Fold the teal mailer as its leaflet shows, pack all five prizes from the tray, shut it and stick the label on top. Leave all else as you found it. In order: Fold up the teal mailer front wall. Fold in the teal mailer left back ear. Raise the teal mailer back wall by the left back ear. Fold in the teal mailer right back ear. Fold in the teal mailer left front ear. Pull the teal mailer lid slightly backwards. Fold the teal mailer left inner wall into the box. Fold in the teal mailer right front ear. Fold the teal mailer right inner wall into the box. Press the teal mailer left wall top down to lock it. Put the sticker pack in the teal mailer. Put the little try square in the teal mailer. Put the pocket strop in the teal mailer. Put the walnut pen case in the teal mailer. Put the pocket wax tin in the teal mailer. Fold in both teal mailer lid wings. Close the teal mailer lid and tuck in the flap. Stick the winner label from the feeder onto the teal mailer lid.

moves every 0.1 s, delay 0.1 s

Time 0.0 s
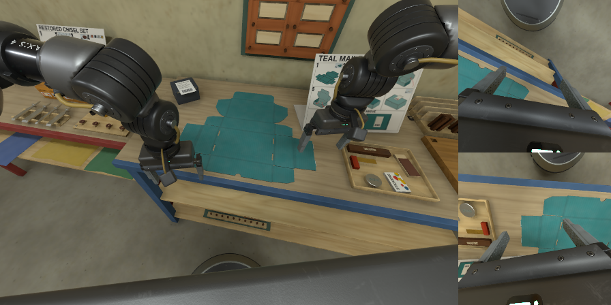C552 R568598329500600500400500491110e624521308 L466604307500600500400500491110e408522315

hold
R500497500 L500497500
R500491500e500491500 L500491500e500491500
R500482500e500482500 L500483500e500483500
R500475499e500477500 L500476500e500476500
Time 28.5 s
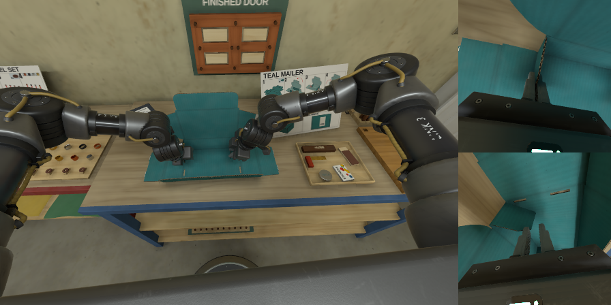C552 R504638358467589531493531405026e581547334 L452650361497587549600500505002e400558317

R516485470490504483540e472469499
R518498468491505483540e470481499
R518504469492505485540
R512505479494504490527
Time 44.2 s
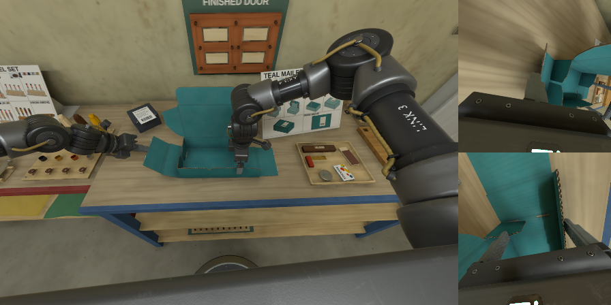C552 R511640351499599517497517401110e564540335 L421631359543577546587450501000e357553282

R502509498 L530491503499500509500
R502511498 L527494504499500511535e524483530
R502512498 L523495505500500512500
L523494506500500511523
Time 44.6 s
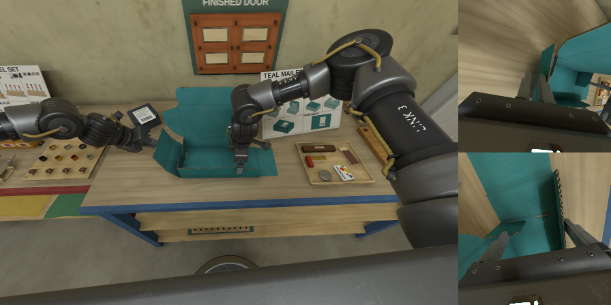C552 R511640351499598517497517402110e564541336 L431627360535582546591460501023e363549291

L524497506499500510500
L523497506499500508500
L515499505500499505500
hold
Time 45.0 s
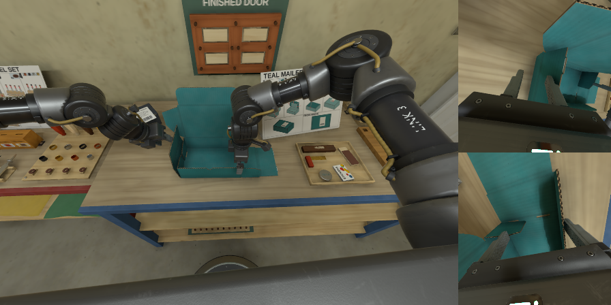C552 R511640351499598519497518402110e564541335 L441624361524586545596472501045e374543301

L500501503500500501500
hold
hold
L501502502
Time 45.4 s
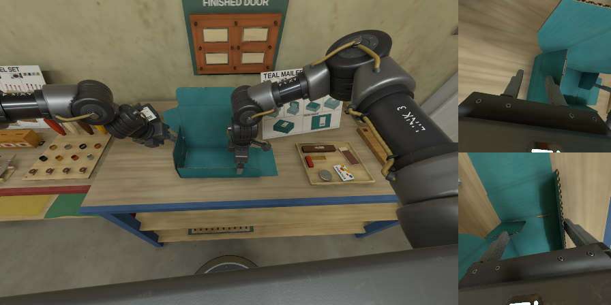C552 R511640351499598519497519402110e564541336 L442624362522586546597474501045e376542303

L507502502500500500514
L518504504
L523508504499500502532
L520513504500500503500
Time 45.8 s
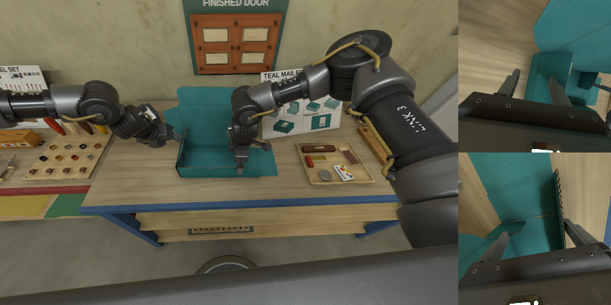C552 R512640351499598519497519402110e564541336 L446625362522586546597475501065e378543305

L515518503500500504511
L513522502500500505500e523506515
R501509498 L512521502499500503495
R502507498 L511519502499500499500
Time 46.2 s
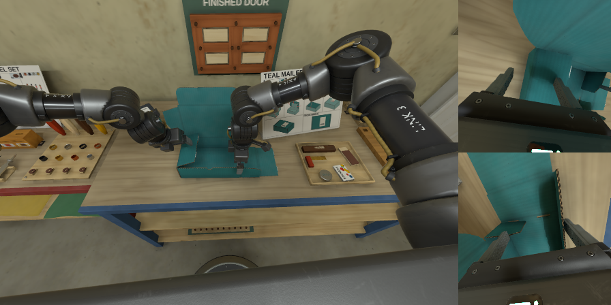C552 R511640351499598519497519402110e564541336 L452632362517587546598481501082e387545311

R502506498 L510516501500500499481
L510514501500500502500
L506517501499500507484
R501507498 L501521501499500511500
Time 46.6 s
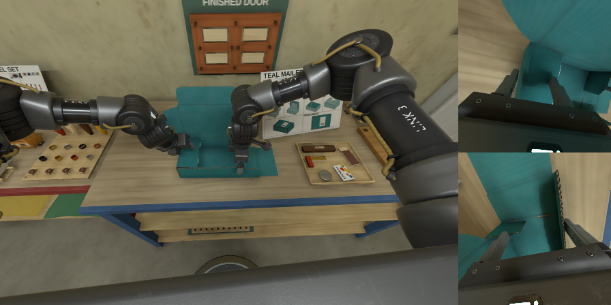C552 R511640351499598518497518402110e564541335 L457637363516587546598481501057e391549313

L496526500499500513488
L494528501499500512500
L494525500499501512494
L492516501499500514500
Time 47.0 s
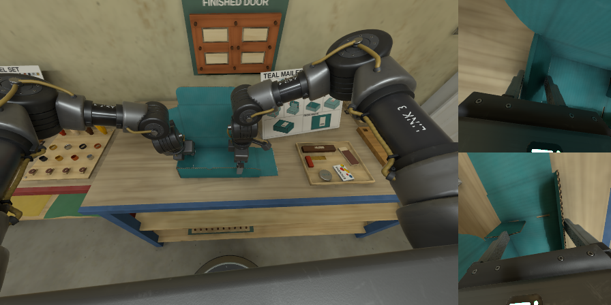C552 R511640351499598518497518402110e564541335 L455646362501589545600498502038e402551318

L490506501500500514480
L487500501500500513500
L489498501500500511500
L490498502500499510500
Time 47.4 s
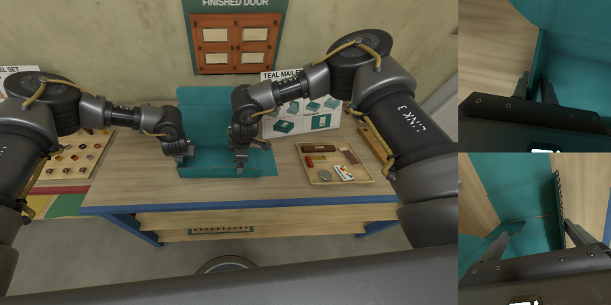C552 R511640351499598518497517402110e564540335 L451648362486588545599515501024e411552321

L492498502500499507500
hold
hold
hold
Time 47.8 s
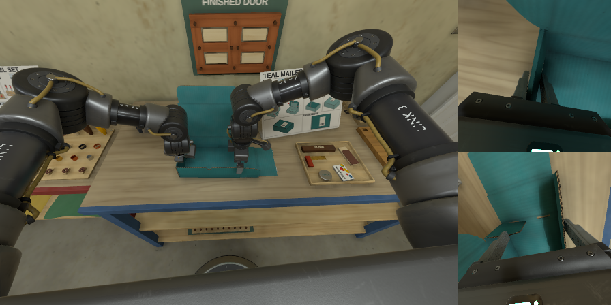C552 R511640351499598517497517402110e564540335 L450647362482587545598520501023e414551322

hold
hold
hold
L495503502500499505510
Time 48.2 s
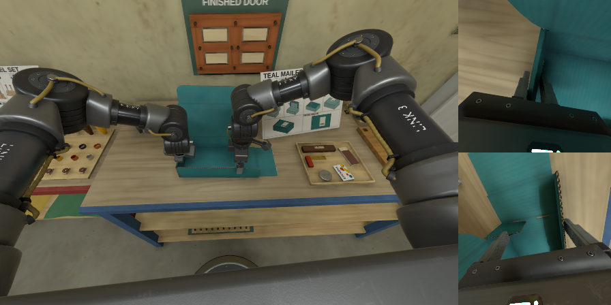C552 R511640351499598517497517402110e564540335 L450647362481587545598521501022e414551322

L494506502500499508507
L496509501
L498510501500500503500
L498511501
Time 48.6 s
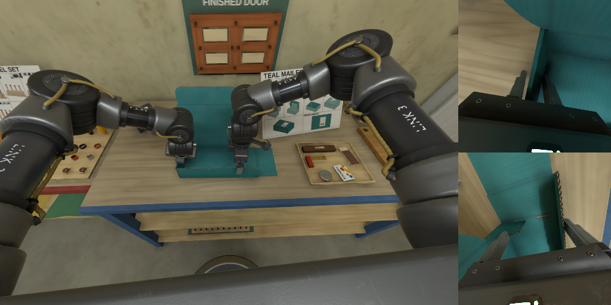C552 R511640351499598518497518402110e564541335 L449649362475586545596527502033e418553323

L498512501
hold
hold
hold
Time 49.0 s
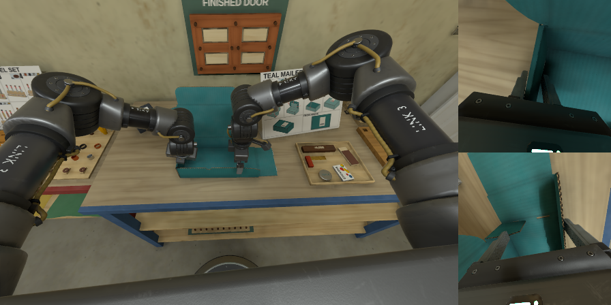C552 R511640351499598518497518402110e564541336 L449650362475587543596527501029e419554323

hold
hold
L498512503
L498515503503500500497
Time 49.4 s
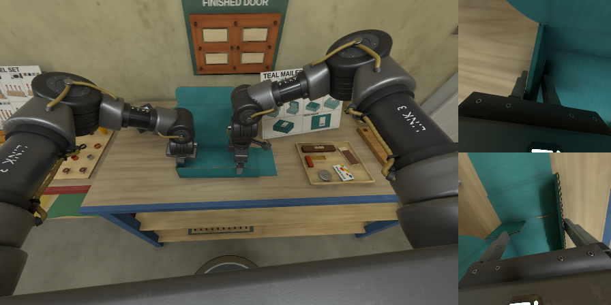C552 R511640351499598518497518402110e564541336 L449650362475587543596528501029e419554323

L498516503
hold
L499516504e503509500
L499518504
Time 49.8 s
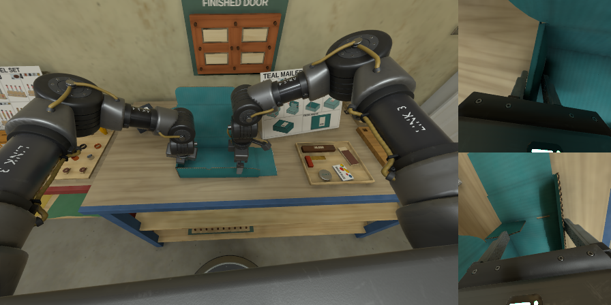C551 R511640352499598518497518402110e564541336 L449651362474587541596528501030e419554324

hold
hold
L499519504
L499521504
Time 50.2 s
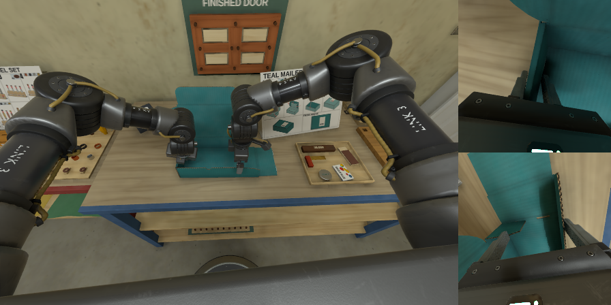C551 R511640352499598518497518402110e564541336 L449651362474588541596528501030e420554324

hold
hold
hold
hold
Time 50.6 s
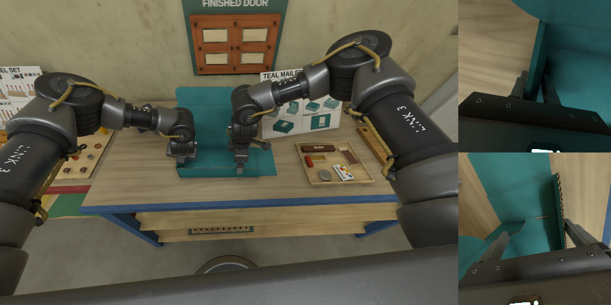C551 R511640352499598518497518402110e564541336 L449652362474588540596528501030e420554324

L499516505
L499512505
R500507499 L499508505
L499503505
L499499505
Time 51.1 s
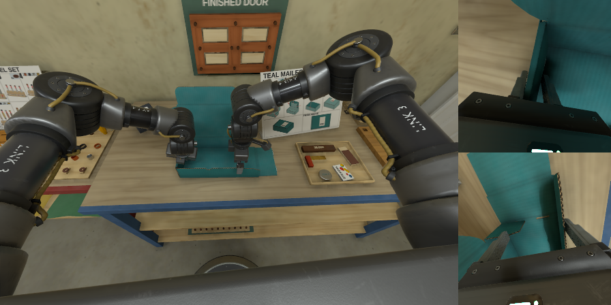C552 R511640351499598517497517402110e564541336 L449651362475588540596527501030e420554323

L500495504505502501509
L500495503
L500496503
L500502502
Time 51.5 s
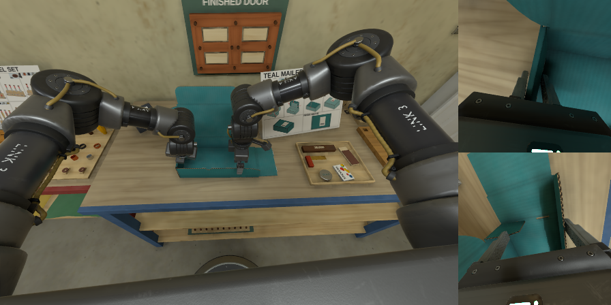C552 R511640350499599517497517402110e564540335 L449649362474586544596528502030e420552323

L500508501
L499510501
L499511501
L499514501
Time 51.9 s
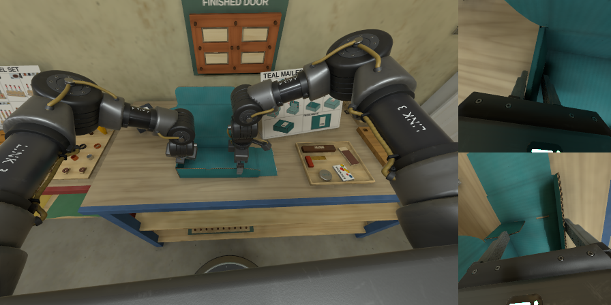C552 R511640351499599517497517402110e564541335 L449650362475586545596528501029e420553323

L499517501501500500494
L499517502
hold
L499517503
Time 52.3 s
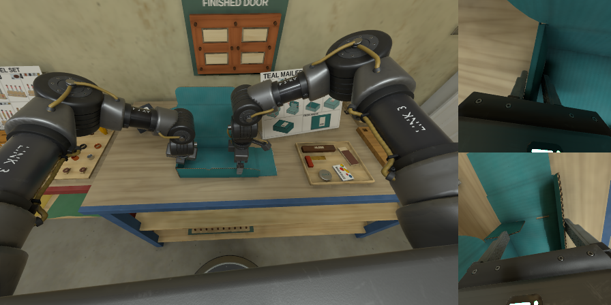C551 R511640351499599517497517402110e564541336 L449651363475587542596528500030e419554324

L500519503
L500521503
L500523503
L500523503504501500505
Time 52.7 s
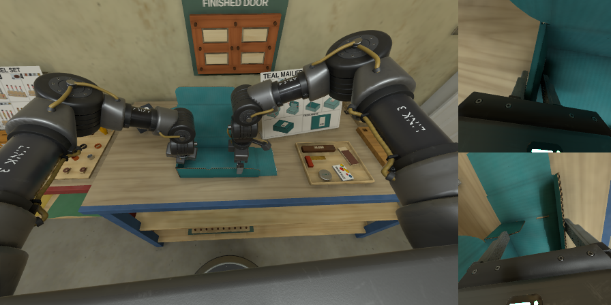C551 R511640352499598517497517402110e564541336 L449651363474587542596528501028e419554324

hold
hold
hold
hold
L500520504506501500490
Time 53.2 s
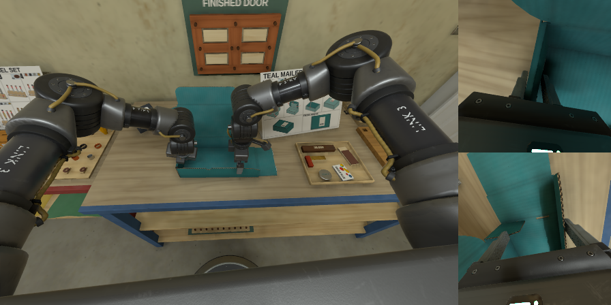C551 R511640352499598517497517402110e564541336 L449651363474588540596528501028e419554324

L500519504
L500518504
L500517504
hold
hold
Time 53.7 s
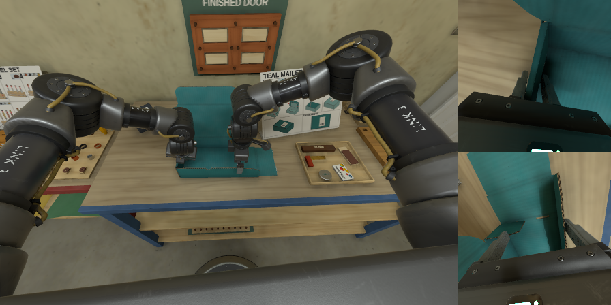C551 R511640351499598517497517402110e564541336 L449651362475588540596527502027e419554324

L500514504
L500511504
L500508504
L500506504
L500503504
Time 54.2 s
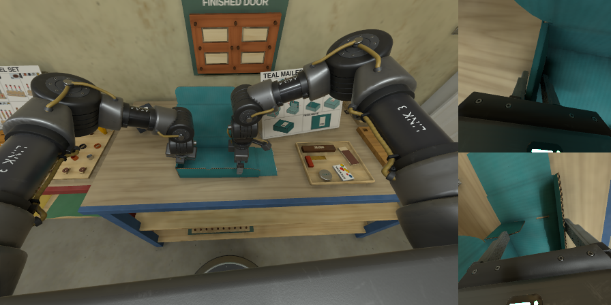C552 R511640351499598517497517402110e564541336 L449651362475588540596526502027e419554323

L500501504
L501500504
L500499503
hold
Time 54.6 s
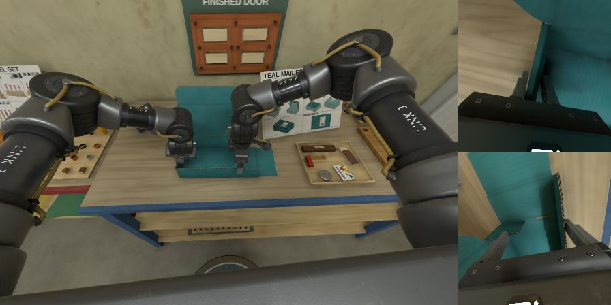C552 R511640351499599517497517402110e564540335 L449651362476588542597526503026e418554323

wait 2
L500504502
L500508502
L500511502
L500514502
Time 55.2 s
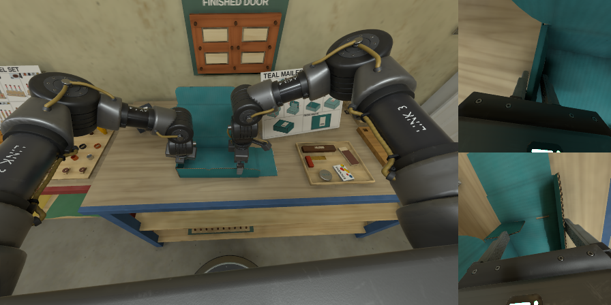C552 R511640351499599517497517402110e564541335 L449651362476587542597526502026e418554323

L500517502
L499519502
hold
hold
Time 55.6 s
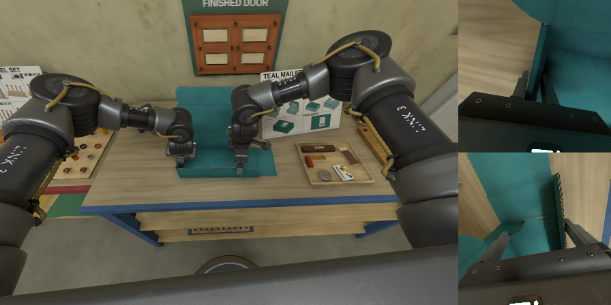C551 R511640351499599517497517402110e564541336 L449651363476587542597526502026e418554324

L499518502506502502500
L500517502508503502500e506510501
L500517502510503502500
L500516502511503502500
L500517501511503501500
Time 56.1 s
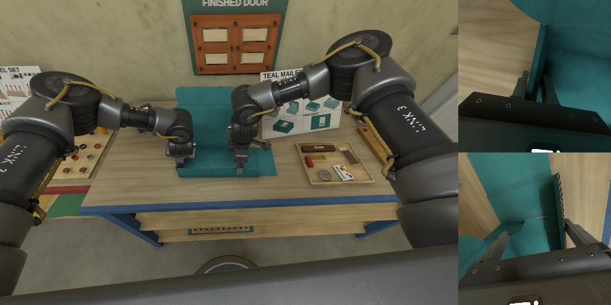C552 R511640351499598517497517402110e564541336 L449651363476586544596527501026e418553323

L500517501
hold
hold
R496498499496503499500 L499514502504502499500
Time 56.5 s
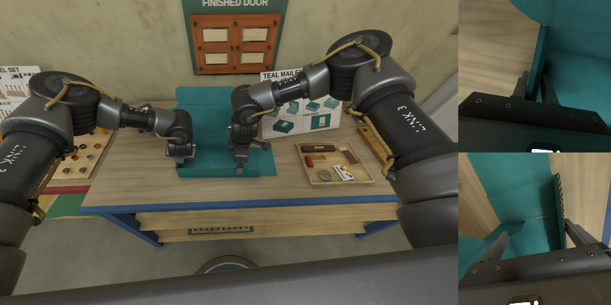C552 R511640351499598517497517402110e564541336 L449650363476586545596526501026e418553323

R493488497496506500460 L499512504500501496500
R493475494497505500460 L499511505
R498469489498500499460 L498511505502502499500
R509479483499492499460
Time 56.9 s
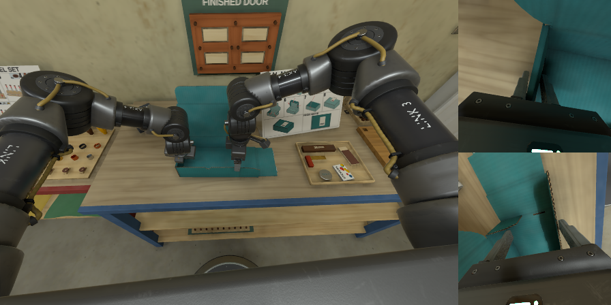C552 R509633348500599515492515401087e563537335 L449650363480588543598522501024e416553323

R520493476499485498460e519488498
R525502472499481497460e519491498
R524503472499480497460
R524502472499481497464
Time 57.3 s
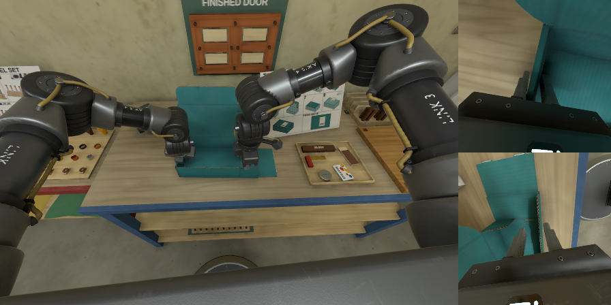C552 R517629337500599514514514402029e568531334 L449651363480588543598522501024e415553323

R523502475500482497500
R514502485500488498500
R504502495
hold
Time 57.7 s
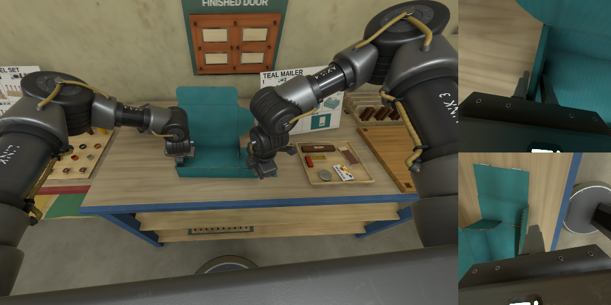C552 R525630328500599515534514407000e574530333 L449651363480588543598522501024e415553323

hold
hold
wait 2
R498502504
hold
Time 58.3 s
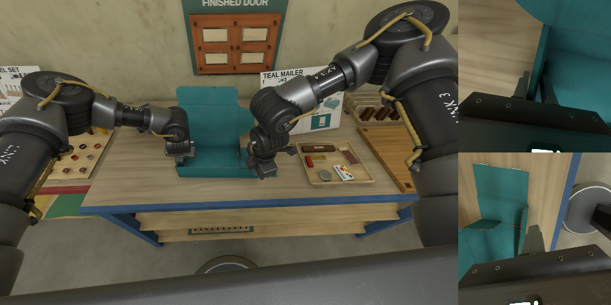C552 R525630328500599515534514407000e574530333 L449651363480588543598522501024e415553323

hold
hold
R499516501499492499500
R499531502500484497500
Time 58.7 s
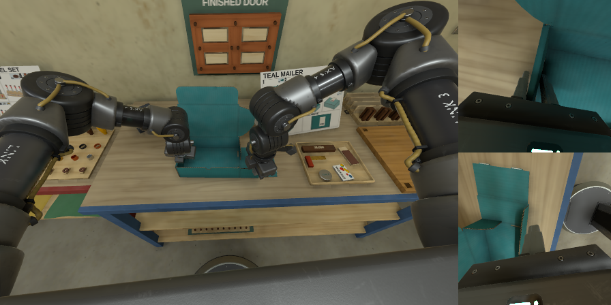C552 R525630329500599515535514407000e574532334 L449651363480588543598522501024e415553323

R500536505501481497500
R501529511502481497500e496519503
R502517523503481496500
R501507534505481496500
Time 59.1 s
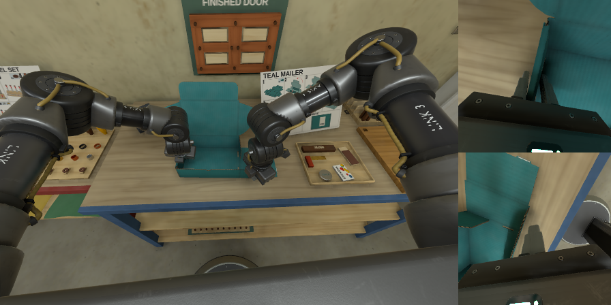C552 R525642330500599515556513418000e573540335 L449651363480588543598522501023e415553322

R497502537504482497500
R493501533502482497500
R487501529501481496500
R481501525501480496500
